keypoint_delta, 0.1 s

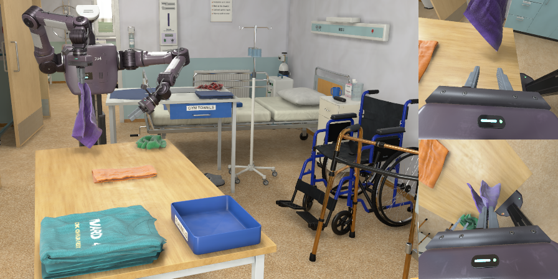R -605 319 2171, 0 100 0, -90 0 43, 3. L -390 513 2252, -76 58 -28, -35 -1 94, 39. Base. Camera 1530, 0 27 96, 100 0 0

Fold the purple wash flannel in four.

R500499500495501502503501498 L500501500498498500498498500
